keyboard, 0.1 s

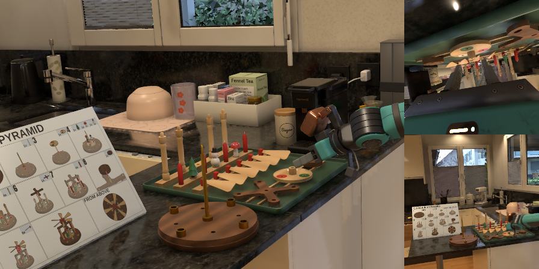R 236 495 1562, -63 50 59, -69 0 -73, 45. Camera 1469, -2 25 97, 100 8 0

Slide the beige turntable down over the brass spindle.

-
